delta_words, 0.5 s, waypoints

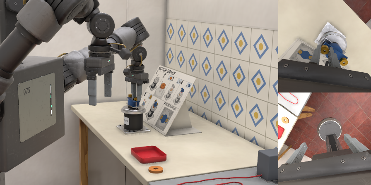R -108 285 1282, 0 100 0, -29 0 -96, 110. L -6 455 2039, 0 100 0, -69 0 72, 22. Camera 621, 0 21 98, 100 -1 0

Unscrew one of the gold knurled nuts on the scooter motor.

R right 0 L right 1 ccw 55 close 11
